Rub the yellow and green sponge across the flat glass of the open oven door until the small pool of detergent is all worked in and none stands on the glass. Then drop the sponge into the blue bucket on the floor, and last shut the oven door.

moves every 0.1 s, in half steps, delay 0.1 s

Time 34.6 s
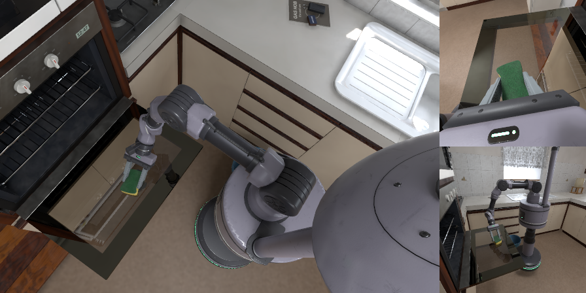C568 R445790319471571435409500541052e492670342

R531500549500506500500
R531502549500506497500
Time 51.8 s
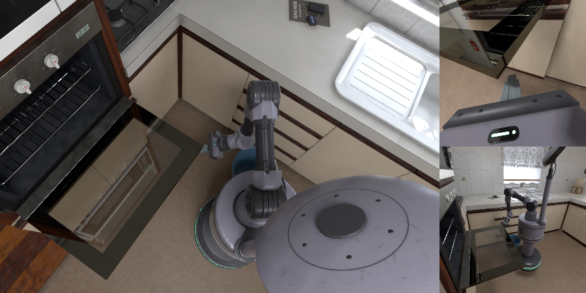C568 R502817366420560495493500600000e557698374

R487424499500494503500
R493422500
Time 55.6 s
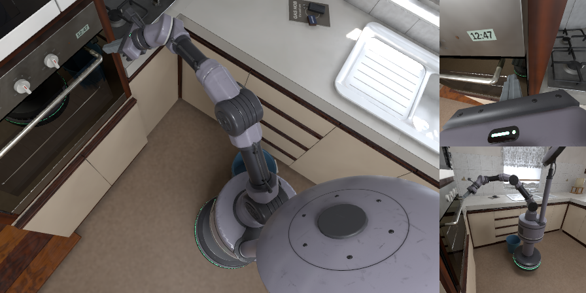C568 R426703411421559517520500598000e529660337

R510496497
R524488492500500500540
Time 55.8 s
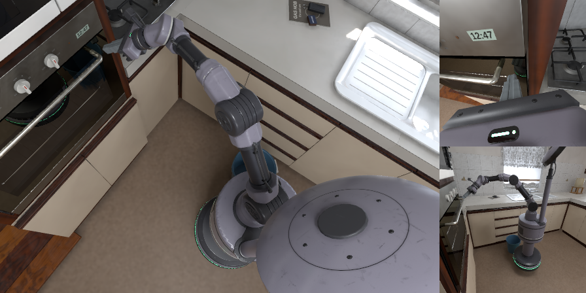C568 R426703411421559517520500598000e529660337

R544476485500500500540
R560466481500500500540
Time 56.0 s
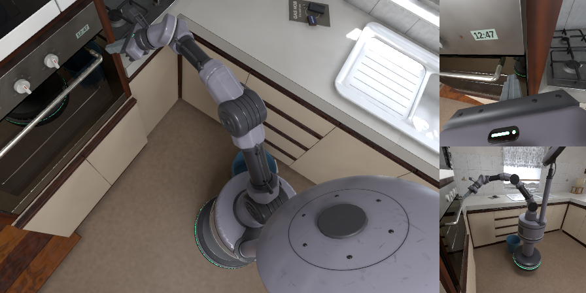C568 R430702410421558517521500598000e531658335

R578458475499500498540
R588454471499500498540
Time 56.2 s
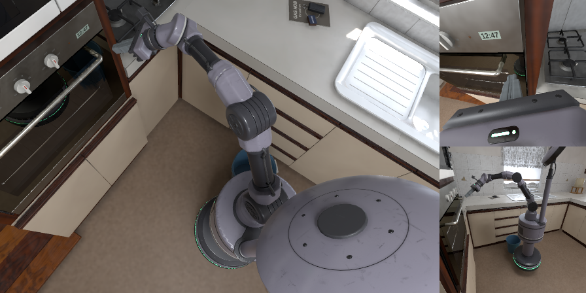C568 R439696407421558517521500598021e538652329

R582456473499500498540
R569464476499498498540
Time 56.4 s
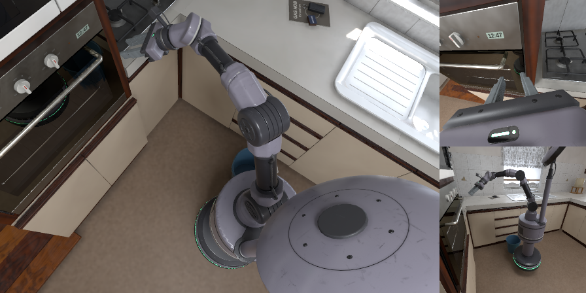C568 R447692405420558518521499598050e542650326

R548476485499498498540
R530486490499500498530
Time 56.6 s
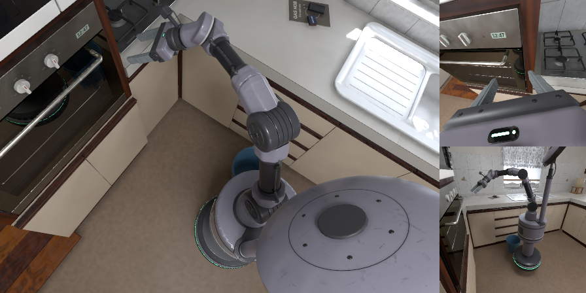C568 R453689402420558517521500598090e546647322

R515494497
hold
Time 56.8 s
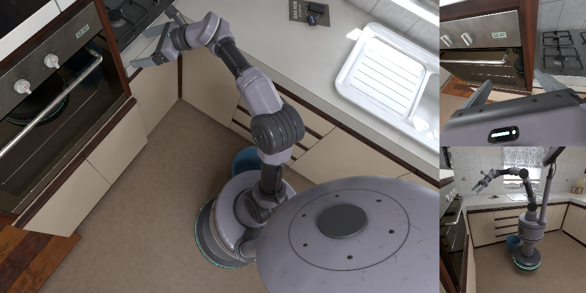C568 R456688401420558518521500598110e548646320

R500500500499498498500
hold
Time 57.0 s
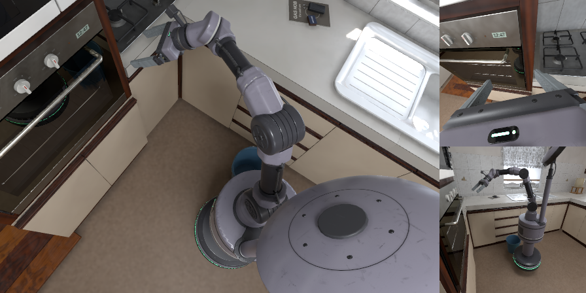C568 R456687401421559517521500598110e548646320

hold
hold
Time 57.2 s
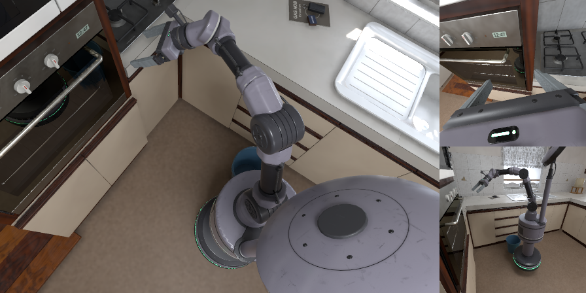C568 R456687401421559517521500598110e548646320

hold
hold
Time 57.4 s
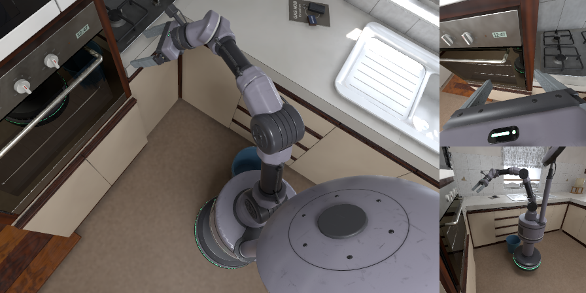C568 R456687401421559517521500598110e548646320

hold
hold
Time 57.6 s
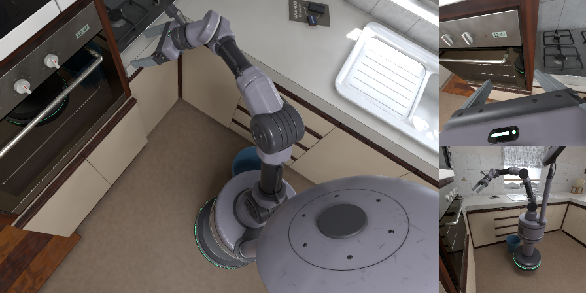C568 R456687401421559517521500598110e548646320

hold
hold
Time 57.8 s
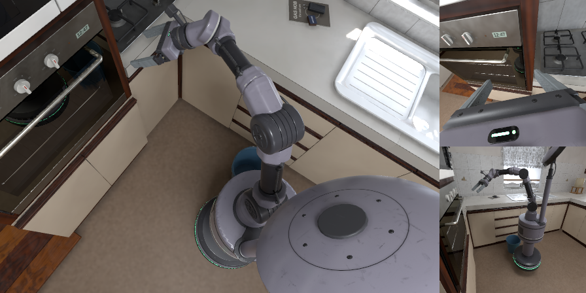C568 R456687401421559517521500598110e548646320

hold
hold
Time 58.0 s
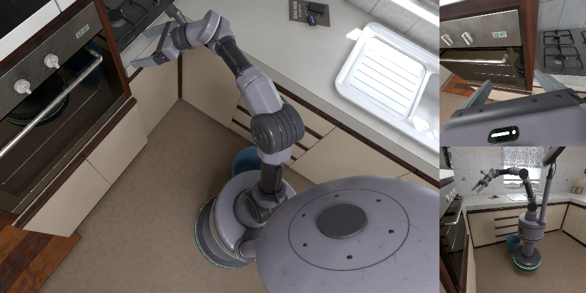C568 R456687401421559517521500598110e548646320

hold
hold
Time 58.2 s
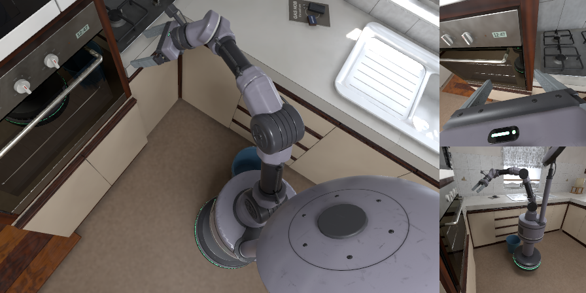C568 R456687401421559517521500598110e548646320

hold
hold
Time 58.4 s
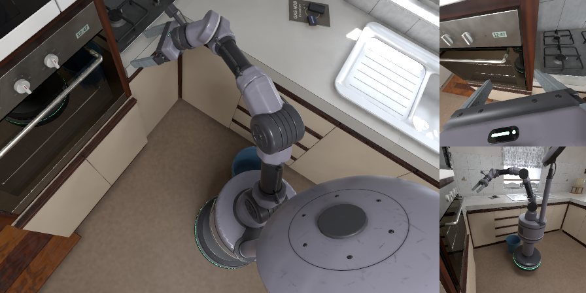C568 R456687401421559517521500598110e548646320

done
